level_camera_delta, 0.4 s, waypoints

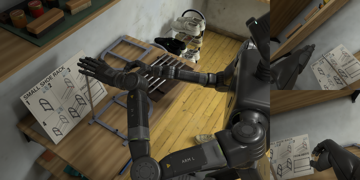R -46 988 1052, -86 45 -24, -44 -43 79, 21, tips 15 29 125, 21 65 125, 4 65 125, -13 65 121, -27 68 109. L -149 779 794, -46 83 32, 68 56 -48, 30, tips 55 -104 75, 27 -144 96, 5 -154 102, -18 -145 98, -39 -120 89. Base. Camera 1170, 0 73 69, 100 0 0

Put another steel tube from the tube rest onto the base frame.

R627535562536502462499t500500500i500500500m500500500r500500500l500500500 L500500501500500500501t500500500m500501501l499498497 B500500500
